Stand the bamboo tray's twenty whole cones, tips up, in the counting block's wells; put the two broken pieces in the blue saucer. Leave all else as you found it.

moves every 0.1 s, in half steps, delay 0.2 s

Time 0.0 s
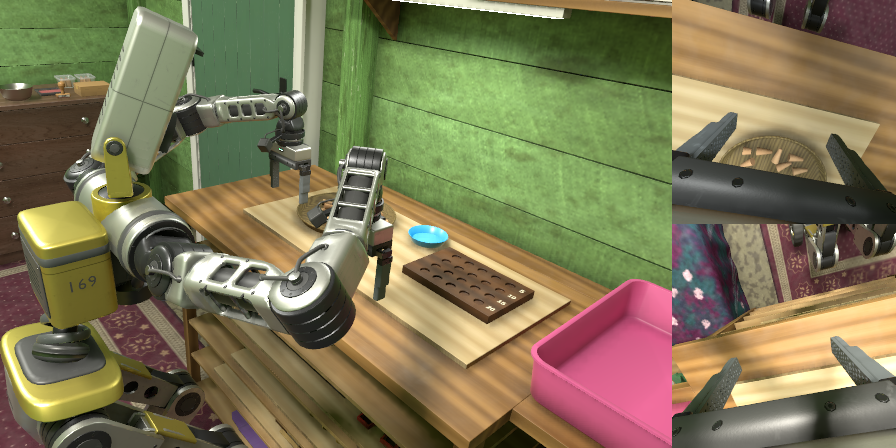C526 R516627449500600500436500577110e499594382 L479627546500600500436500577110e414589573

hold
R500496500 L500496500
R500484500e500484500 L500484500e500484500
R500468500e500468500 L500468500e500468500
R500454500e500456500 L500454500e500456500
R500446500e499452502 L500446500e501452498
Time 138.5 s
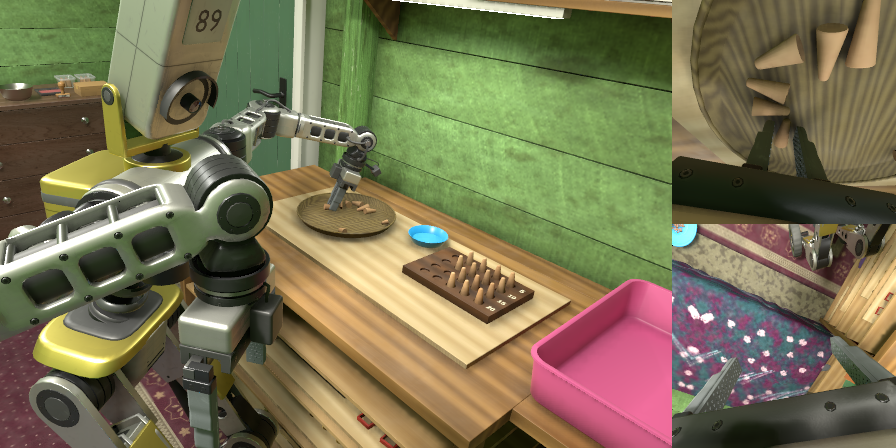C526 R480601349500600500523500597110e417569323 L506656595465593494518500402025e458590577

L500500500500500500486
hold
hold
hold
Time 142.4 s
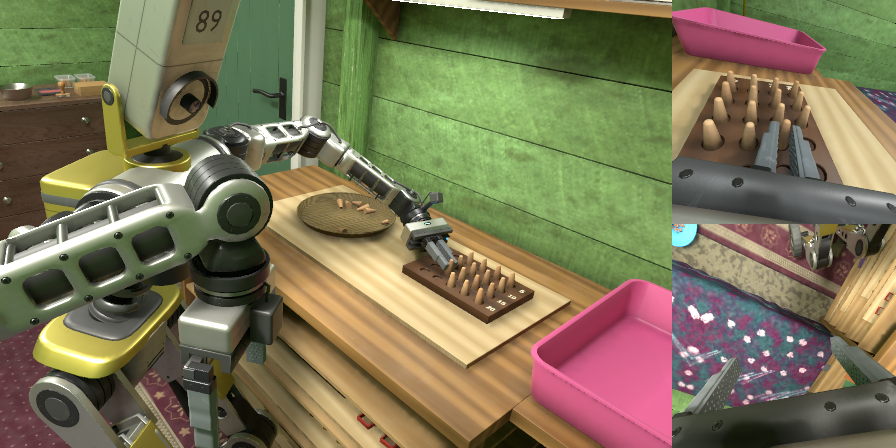C526 R480601349500600500523500597110e417569323 L575649505543532415411499455014e490596564

hold
hold
hold
hold
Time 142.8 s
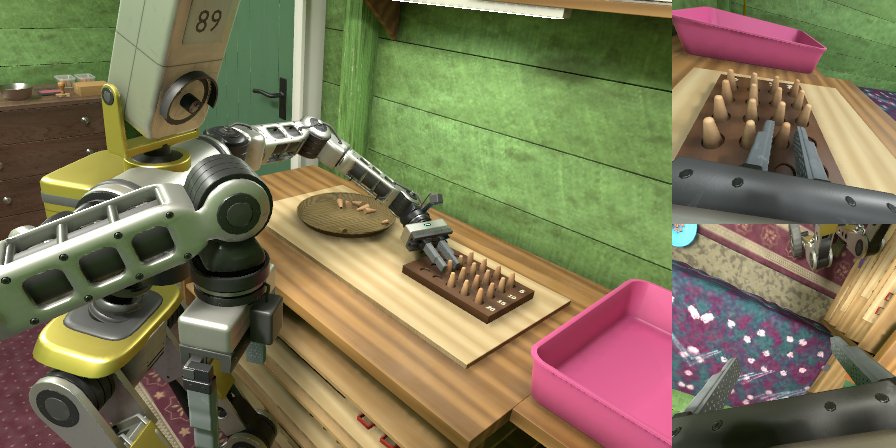C526 R480601349500600500523500597110e417569323 L575650505543532415411499455025e490596564

L492492515
L484484534500498503500
L473478556498494514500
L464476569495488530500
L461482575492480546500
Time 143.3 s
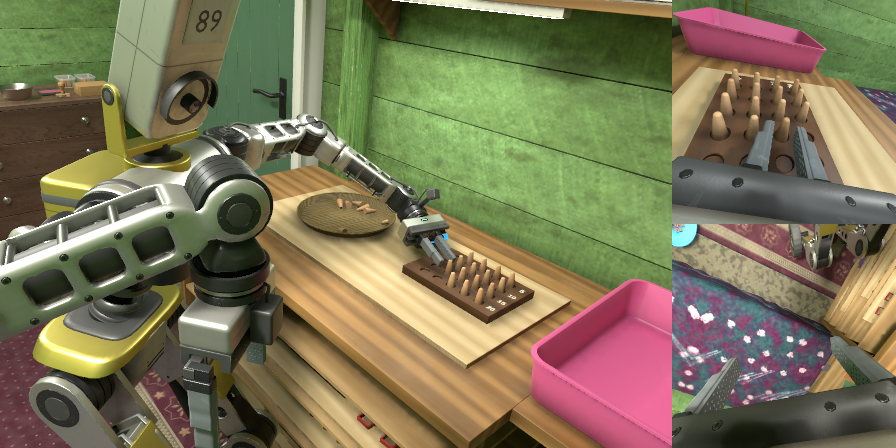C526 R480601349500600500523500597110e417569323 L571647512543533416412495453025e485594567

L462488571488476556500
L465492568486472559500
L466496566487468560500
L468498565487466560500
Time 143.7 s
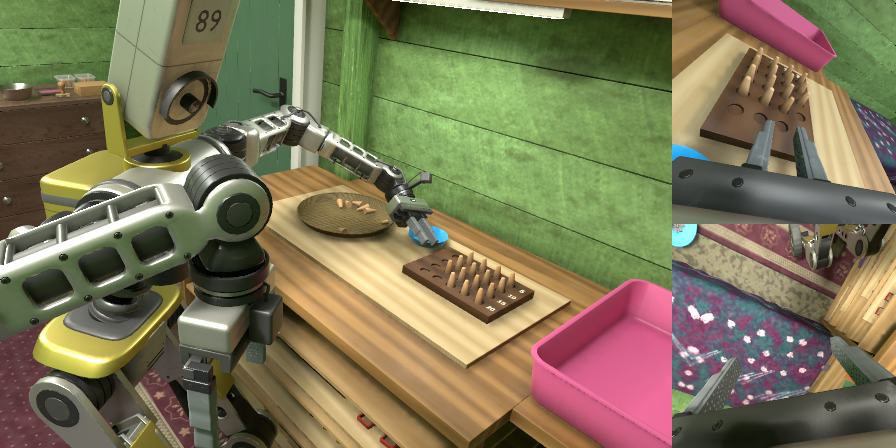C526 R480601349500600500523500597110e417569323 L563644529542544421433456440025e474591573

L469498563487464560500
L469498563486460562500
L467500562486456562500
L466500563487452560500
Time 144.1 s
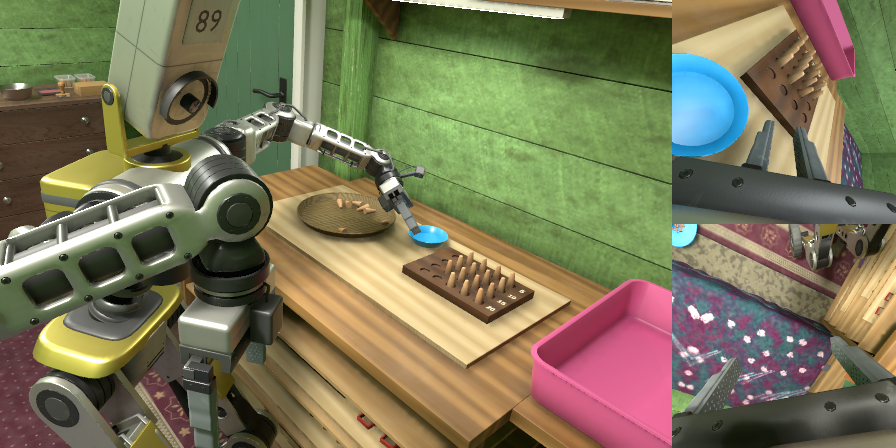C526 R480601349500600500523500597110e417569323 L557643541541555427471432433025e466590575

L468500565487450560500
L466500566486446562500
L466502566486442562500e477498502
L465502568488438559500e477498502
